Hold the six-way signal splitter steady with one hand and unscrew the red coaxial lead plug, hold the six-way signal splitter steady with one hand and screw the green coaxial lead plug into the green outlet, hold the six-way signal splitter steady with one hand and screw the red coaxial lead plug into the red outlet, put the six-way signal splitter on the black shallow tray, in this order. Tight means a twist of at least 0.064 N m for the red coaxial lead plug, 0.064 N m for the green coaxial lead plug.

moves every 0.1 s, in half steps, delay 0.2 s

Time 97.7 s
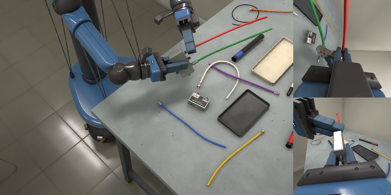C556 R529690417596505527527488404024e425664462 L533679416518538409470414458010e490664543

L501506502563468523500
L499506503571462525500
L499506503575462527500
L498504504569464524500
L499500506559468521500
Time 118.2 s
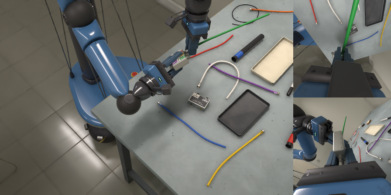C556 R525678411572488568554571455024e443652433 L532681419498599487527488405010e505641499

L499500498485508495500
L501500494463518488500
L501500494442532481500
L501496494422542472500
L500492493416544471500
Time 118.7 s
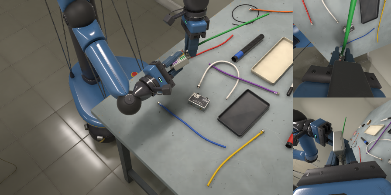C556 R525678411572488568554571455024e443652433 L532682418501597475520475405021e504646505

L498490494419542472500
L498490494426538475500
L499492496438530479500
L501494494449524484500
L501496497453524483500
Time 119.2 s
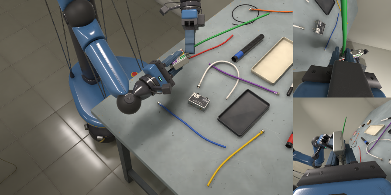C556 R525677411572488568554571455024e443652433 L531680416498555416474419448021e496661535

L498494501453524483500
L498494501454524485500
L497492499454524485500
L497492499453524483500
L497492499453524483500
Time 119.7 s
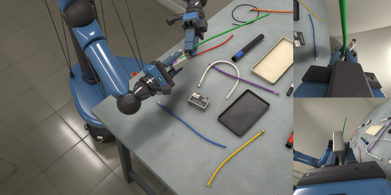C556 R525677411572488568554571455024e443652433 L531679415481513403454411497021e497662538

L497490502457522485500
L498490504462518486500
L498494504477510491500
hold
hold
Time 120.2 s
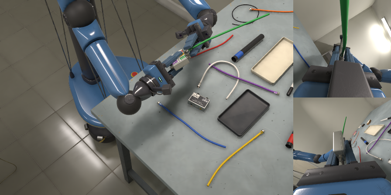C556 R525677411572488568554571455024e443652433 L530677416460478411446427542021e509655525

L498498501500502500500
hold
hold
hold
hold
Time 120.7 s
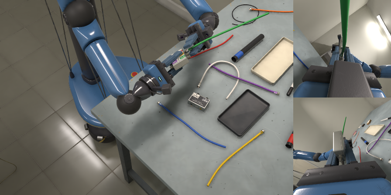C556 R525677411572488568554571455024e443652433 L530676416458475413446429546021e511654523

hold
hold
L498500501500500500479
hold
hold
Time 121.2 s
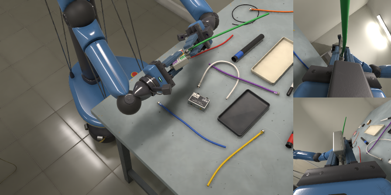C556 R525677411572488568554571455024e443652433 L530676416458475412446429545021e511654523

L500498500
hold
hold
hold
L499500498509494503500
L499500498524486508500
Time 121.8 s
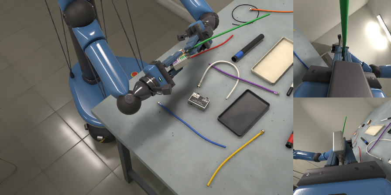C556 R525677411573488568554571455024e443652433 L530677416458476412447429545010e511654523

L498498501534482511500
L498498501540480514500
L499500498542478516500
L501502497542476516500
L501502497544478516500
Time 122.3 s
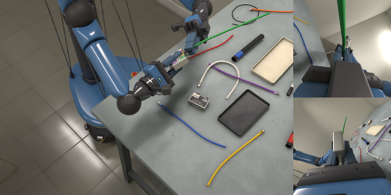C556 R524677411572487568555571456024e443652432 L530677415474500404449415514010e501660534

L501502497544478516500
L501504497544476516500
L501504497544476516500
L501504497545476518500
L502506499558470522500
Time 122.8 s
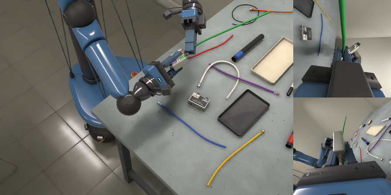C556 R524677410572486568555571456024e443652432 L531678415494539408465413466010e495663539

L502508499570464526500
L501510502578458528500
L501512504585454530500
L499508510578458528500
L497504514562466521500
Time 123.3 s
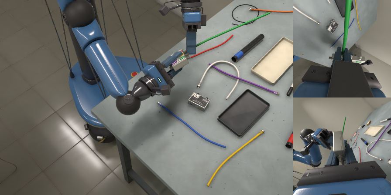C556 R525677410573487567554571455024e442652433 L532681417504586449503449414010e499656521

L496502512540478514500
hold
hold
hold
hold
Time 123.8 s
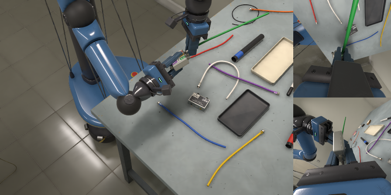C556 R525678411572488568554571455024e443652433 L532681419498599487528488405010e505641499

hold
hold
hold
hold
hold
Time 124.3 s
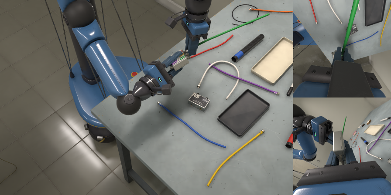C556 R525678411572488568554571455024e443652433 L532681419498599487528488405010e505641499

hold
hold
hold
hold
L498500501501500502511
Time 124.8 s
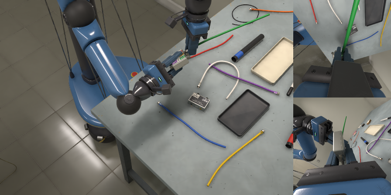C556 R525677411572488568554571455024e443652433 L532681419498599487527488405010e505641499

hold
hold
hold
hold
hold
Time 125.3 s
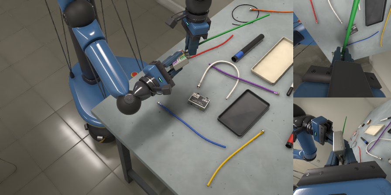C556 R525677411572488568554571455024e443652433 L532681419498599488528489405020e506640499

L502498499496502498500
L502498499478512493500
L502500496457522485500
L501500494434534476500
L500494493419544472500
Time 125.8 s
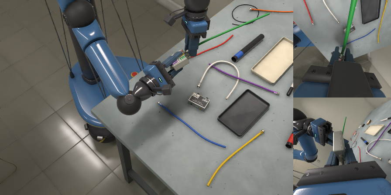C556 R525678410572488568554571455024e443652433 L532682418500597476521477405021e505643502

L500490493416544471500
L498490494419542472500
L498490494431536476500
L501492494442528481500
L499494496449524484500
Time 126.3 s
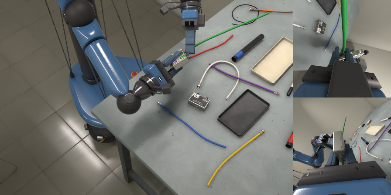C556 R525677411572488568554571455024e443652433 L531680416498557418475420445021e496661532

L497494499453522483500
L498494501454522485500
L498494501454524485500
L498492501453524483500
L497492499453524483500
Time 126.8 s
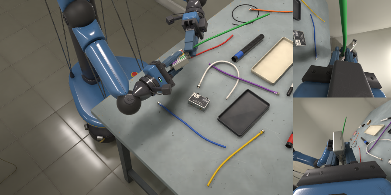C556 R525677411572488568554571455024e443652433 L531679415482515403455411495021e496662539

L497490499456524484500
L497490502458522484500
L498492504465516487500
L498496504481508493500
L498498501
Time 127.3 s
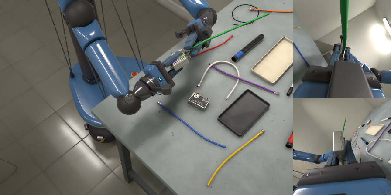C556 R525677411572488568554571455024e443652433 L530677415461479410446426540021e507657527

hold
hold
L498500501500500500479
hold
hold
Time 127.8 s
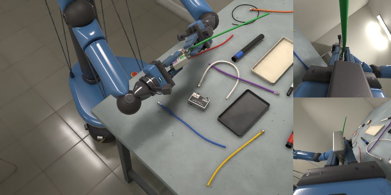C556 R525677411572488568554571455024e443652433 L530676416459475412446429545021e511654523

hold
hold
hold
L498500501507498503500
L499500498522490507500
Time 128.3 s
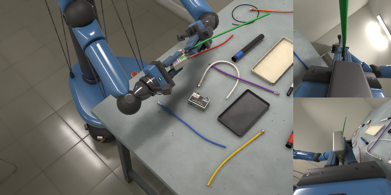C556 R525677411573488568554571455024e443652433 L530677416459475412446429545011e511654523

L497500499533484510500
L498498501538480514500
L500500500542478516500
L499502498544478516500
L501502497543478517500
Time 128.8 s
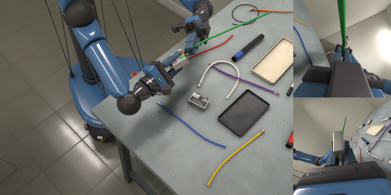C556 R524677411572487568555571456024e443652432 L530677415472497404449416517010e502660533

L501502497543476517500
L501502497544476516500
L501502497544476516500
L499502498545476518500
L499506498554472520500
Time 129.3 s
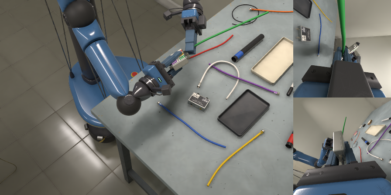C556 R524677410572487568555571456024e443652432 L531678415492536407463412469010e495663539

L502508499566466524500
L503510501575460527500
L502512503582456530500
L498508508582456530500
L498504511569462524500
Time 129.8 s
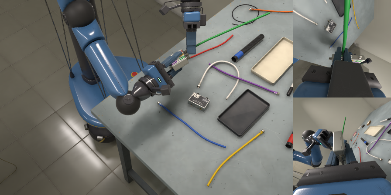C556 R524677410573487567554571455024e442652433 L532681416504583445499445417010e499657522

L496500512546474515500
L497498509522488507500
L497498507507496503500
hold
hold
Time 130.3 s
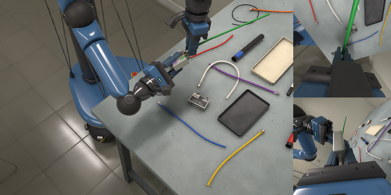C556 R525678410572488568554571455024e443652433 L532681419498599487527488405010e505641499

L499500498
hold
L497500499500500500511
L498500501
hold
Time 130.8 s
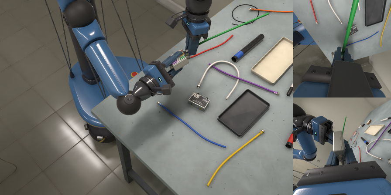C556 R525677411572488568554571455024e443652433 L532681419498599488528489405010e506640499

hold
hold
hold
L500500500493506497500
L501500497472516490500
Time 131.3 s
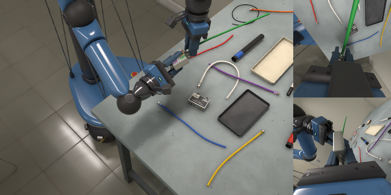C556 R525677411572488568554571455024e443652433 L532681419498599488528489405021e506641499

L501498494450526483500
L501498494429538475500
L500494493416544471500
L498490494418542473500
L498488494423540474500
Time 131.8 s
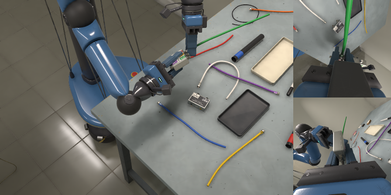C556 R525677411572488568554571455024e443652433 L532682417504584446500446416021e501653515

L501492494434534476500
L502494496445526481500
L501494497451524484500
L497494499453524483500
L497494499453524483500
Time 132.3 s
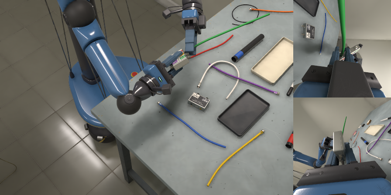C556 R525677411572488568554571455024e443652433 L531679415492537407464412468021e495662538

L498492501453524483500
L498492501453524483500
L497492499454524485500
L497490499457522485500
L497490502458520484500
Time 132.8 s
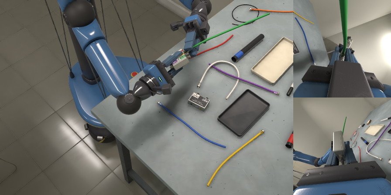C556 R525677411572488568554571455024e443652433 L531678415472497404449416518021e500661535

L498494504469514489500
hold
L497498502499502498500
hold
L498500501500500500479
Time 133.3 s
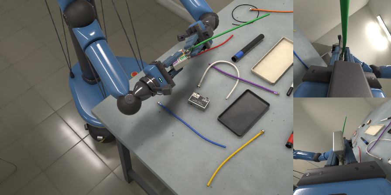C556 R525677411572488568554571455024e443652433 L530676416459475412446429545021e511654523

L500500500
hold
hold
hold
hold
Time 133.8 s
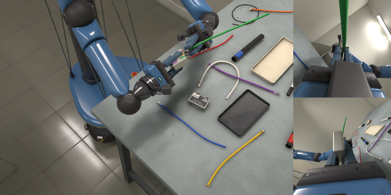C556 R525677411572488568554571455024e443652433 L530676416459475412446429545011e511654523

hold
L497500499509496503500
L499500498525488510500
L498500501535482513500
L498500501539480512500
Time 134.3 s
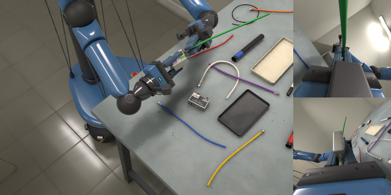C556 R525678410572488568554571455024e443652433 L530677415461480410447425540010e509655525

L499500498543478515500
L499502498544476516500
L501502497543476517500
L501502497543478517500
L501502497544478516500
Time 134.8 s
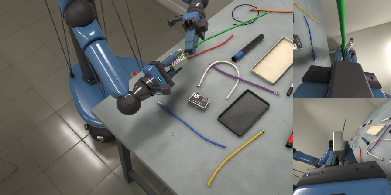C556 R524677411572487568555571456024e443652432 L531678415483515403454411495010e497662538

L499502498544476516500
L499504498547474517500
L502506499558470522500
L503508501568464527500
L501510502578458528500
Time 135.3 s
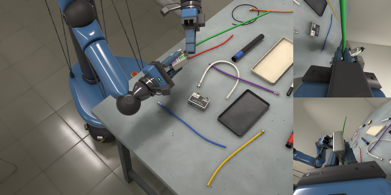C556 R524677410572487568555571456024e443652432 L532679416499556417475419446010e495662536

L501510504585454530500
L498506508578458528500
L496502512562466521500
L496500512539478515500
L498498508516490506500
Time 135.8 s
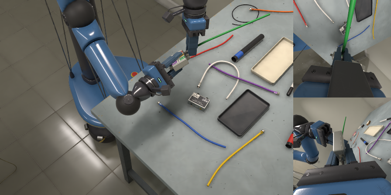C556 R524678410573487567554571455024e442652433 L532681418500598481523481405010e505643502

hold
hold
L497500499
hold
L497500499500502500511
